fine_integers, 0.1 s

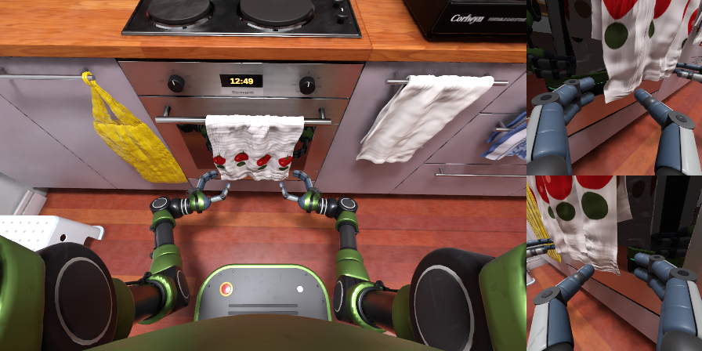R 529 -103 393, 77 64 0, 64 -77 0, 56, tips 0 -37 145, 12 36 146, -12 36 146. L 526 166 394, 76 -65 0, -65 -76 0, 56, tips 0 37 145, 12 -36 147, -12 -36 146. Base. Head 0 60. Camera 98 0 1179, 50 0 -87, 0 -100 0
52906,-10253,39317,-18215,-6532,-18218,5636,0,-3730,14511,1152,3611,14631,-1151,3623,14644,52603,16626,39399,18170,-6687,18083,5626,0,3748,14525,1152,-3569,14663,-1151,-3607,14622,0,0,0,-5,10495

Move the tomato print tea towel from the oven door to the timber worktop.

53610,-10013,39282,-18239,-6534,-18195,5731,0,-3755,14514,1151,3630,14635,-1151,3690,14585,53349,16432,39330,18109,-6714,18161,5661,0,3805,14522,1152,-3631,14667,-1152,-3642,14626,2,-4,0,6,10493
